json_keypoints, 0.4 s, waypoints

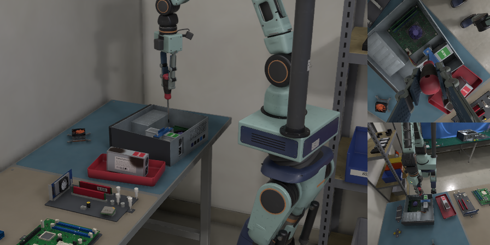R 484 35 279, 0 0 -100, -96 27 0, 29. Base. Camera -775 1574 945, 56 -73 -38, -79 -61 0
{"arm": {"points": [484.3, 34.3, 399.4, 508.0, 28.3, 279.4, 461.0, 41.4, 279.4]}, "base": [0.0, 0.0, 0.000]}

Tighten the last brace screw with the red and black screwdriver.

{"arm": {"points": [476.9, 70.4, 410.0, 495.4, 77.3, 290.0, 458.0, 64.7, 290.0]}}
